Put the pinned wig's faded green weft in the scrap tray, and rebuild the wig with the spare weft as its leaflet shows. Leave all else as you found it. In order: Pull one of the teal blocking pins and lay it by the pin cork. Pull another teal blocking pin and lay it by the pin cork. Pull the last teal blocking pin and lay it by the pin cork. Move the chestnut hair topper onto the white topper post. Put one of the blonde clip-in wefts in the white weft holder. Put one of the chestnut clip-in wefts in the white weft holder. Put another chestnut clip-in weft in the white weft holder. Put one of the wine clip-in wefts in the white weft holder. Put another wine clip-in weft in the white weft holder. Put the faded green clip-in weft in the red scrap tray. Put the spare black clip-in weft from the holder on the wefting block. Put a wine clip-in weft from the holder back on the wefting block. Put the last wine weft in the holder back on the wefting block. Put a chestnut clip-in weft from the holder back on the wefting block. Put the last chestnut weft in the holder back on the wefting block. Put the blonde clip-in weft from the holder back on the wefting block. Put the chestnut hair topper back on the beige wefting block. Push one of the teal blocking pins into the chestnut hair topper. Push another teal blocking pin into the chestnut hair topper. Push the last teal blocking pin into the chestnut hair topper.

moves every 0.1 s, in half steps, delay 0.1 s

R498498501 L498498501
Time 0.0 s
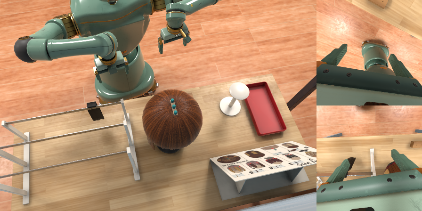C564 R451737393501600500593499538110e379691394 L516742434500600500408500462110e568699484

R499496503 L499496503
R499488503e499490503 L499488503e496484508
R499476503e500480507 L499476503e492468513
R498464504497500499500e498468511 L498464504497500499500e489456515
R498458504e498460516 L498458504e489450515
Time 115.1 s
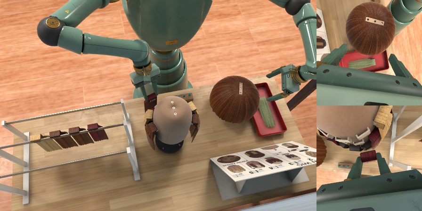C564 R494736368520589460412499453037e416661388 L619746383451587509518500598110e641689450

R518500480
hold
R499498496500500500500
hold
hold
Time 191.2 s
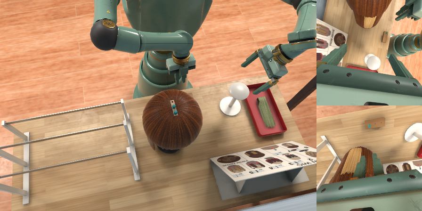C564 R524742388506598480596500528018e458655380 L582703368451587490480500598110e637672439

R503592522500492500500
R502574518500494500500
R503562512499496498500
R503564515499496498500
R503578515500494500500
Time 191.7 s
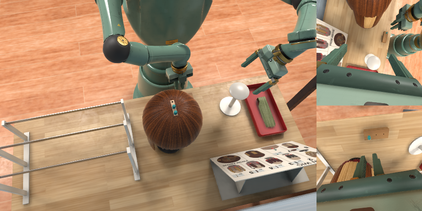C564 R525765392507598480594500533018e465671379 L582703368451587490480500598110e637672439

R503590515500494500500
R501592512
R500580507
R499558503
R500532500
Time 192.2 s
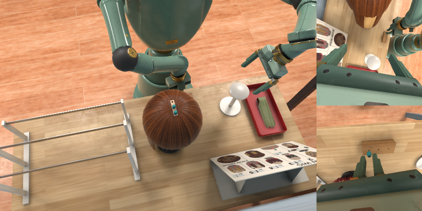C564 R525787395507598480593500536018e470687381 L582703368451587490480500598110e637672439

R500514500
hold
hold
R500498500500500500482
hold
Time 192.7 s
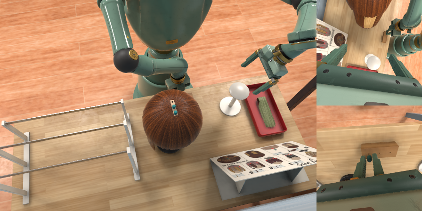C564 R525789395508598480593500536014e470691382 L582703368451587490480500598110e637672439

hold
hold
R500494500
R500468500
R499438498e487458487
R497410492500504500500
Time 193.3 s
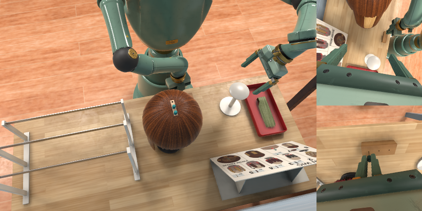C564 R525785395508598480593500536011e470689381 L582703368451587490480500598110e637672439

R494396485500508500500
R493390478501508502500
R494390477501508502500
R494388477501510502500
R495390479500510500500
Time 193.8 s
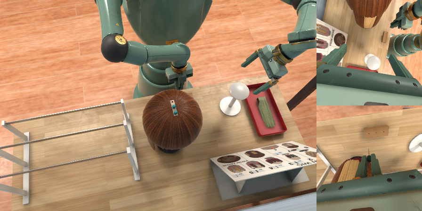C564 R524758390507598480595499530011e463670379 L582703368451587490480500598110e637672439

R493390478500510500500
R494388477499510503500
R495388479501510502500
R495386479501512502500
R493388476500510500500e470442520
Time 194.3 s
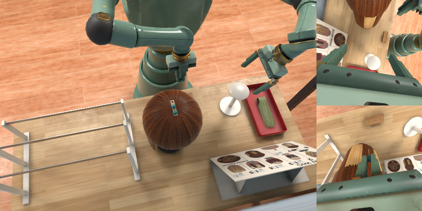C564 R523729385505598480598499522011e456650381 L582703368451587490480500598110e637672439

R494392473500510500500e473448521
R490394463500510500500e474452522
R487400456499510503500
R482408442499510503500
R482418430500510500500
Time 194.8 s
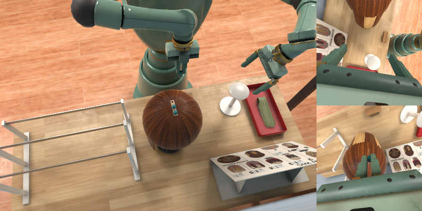C564 R520702376503598479599500513011e448636387 L582703368451587490480500598110e637672439

R476434419500510500500
R474450412500508500500
R472480410498506501500
R473504414
R482520442
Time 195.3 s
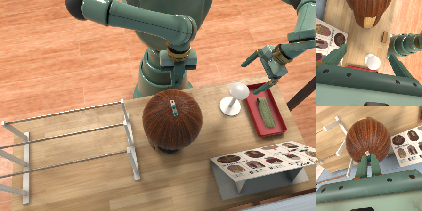C564 R514689354502598480600500506011e445632389 L582703368451587490480500598110e637672439

R491524472
R497516492
hold
hold
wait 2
R500510500
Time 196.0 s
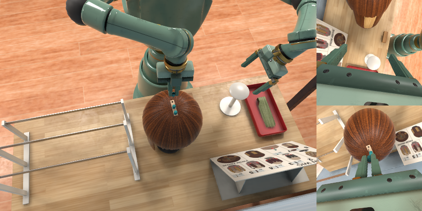C564 R512693348501598479600500506011e445635388 L582703368451587490480500598110e637672439

R500518500
R500520500
R500516500
R500518500
R498518501
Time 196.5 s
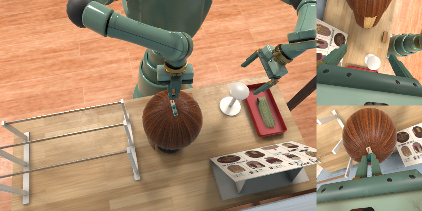C564 R512697348501598479600500506011e445637387 L582703368451587490480500598110e637672439

R498510501
hold
hold
R499516503
R499532503
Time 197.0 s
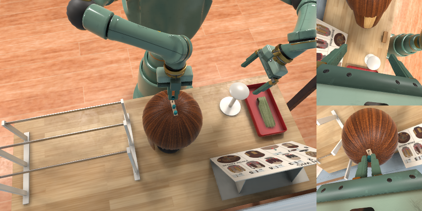C564 R512699348501598479600500506011e445638386 L582703368451587490480500598110e637672439

R499534503
R501528502
R500528500
R500526500
hold
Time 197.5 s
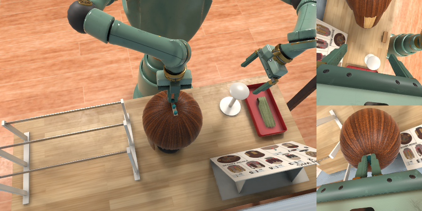C564 R512705348501598478600500506011e445641385 L581703369451587490480500598110e637672439

R500516500
hold
hold
R500506500
R498500501503500501514
R499498503502500499510
